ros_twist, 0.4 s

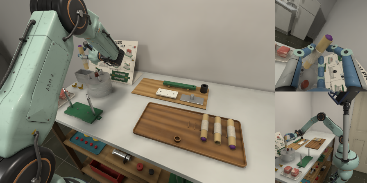R 550 354 274, 12 99 -7, 99 -12 5, 33, tips 0 -26 153, 19 13 146, -21 12 146. Base. Camera -19 -316 553, 70 42 -58, 45 -89 -9

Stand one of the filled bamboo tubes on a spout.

twist: {linear: {x: -0.008, y: -0.002, z: -0.081}, angular: {x: -0.03, y: -0.02, z: 0.00}}
gripper: {position: 0.018}
thumb: {thumb_x: 0.000, thumb_y: 0.000, thumb_z: 0.000}
index: {index_x: 0.000, index_y: 0.000, index_z: 0.000}
middle: {middle_x: 0.000, middle_y: 0.000, middle_z: 0.000}
cmd_vel: {linear: {x: 0.000, y: 0.000}, angular: {z: 0.000}}
